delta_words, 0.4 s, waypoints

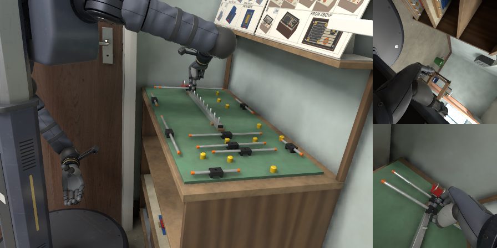R 59 362 1320, -2 100 0, -23 0 97, 8, tips 15 31 124, 15 62 125, 7 45 63, -10 43 56, -22 42 51. L -332 596 841, 7 -48 -87, -47 -79 40, 96, tips 15 12 123, 21 -106 124, 4 -106 125, -13 -107 122, -28 -104 102. Base. Camera 1217, 3 38 92, 100 -9 0

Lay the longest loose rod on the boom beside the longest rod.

R down 9 away 1 close 8t501516495i502485495r500500500l500500500 B500500500
